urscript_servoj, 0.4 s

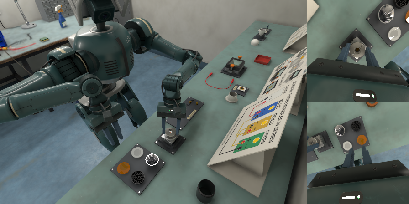R joints 123 75 -112 141 -95 84 72, 353 -271 158, 33 -4 -94, -13 -99 -1, 24. L joints 74 12 -76 95 -112 85 21, 452 -70 77, 16 -27 -95, -85 -53 0, 46. Torso joints 325. Base. Camera 714 -489 671, -48 58 -66, 79 62 -3
servoj([2.1505, 1.3144, -1.9501, 2.4586, -1.6647, 1.4661, 1.2649]) # right
rq_move(199) # right
servoj([1.2864, 0.2020, -1.3224, 1.6565, -1.9532, 1.4785, 0.3682]) # left
rq_move(148) # left
set_torso([0.325])
set_base([0.000, 0.000, 0.0000])

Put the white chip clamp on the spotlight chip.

servoj([1.2826, 0.2023, -1.3256, 1.6557, -1.9571, 1.4747, 0.3681]) # left
rq_move(157) # left
set_base([0.000, 0.000, 0.0002])
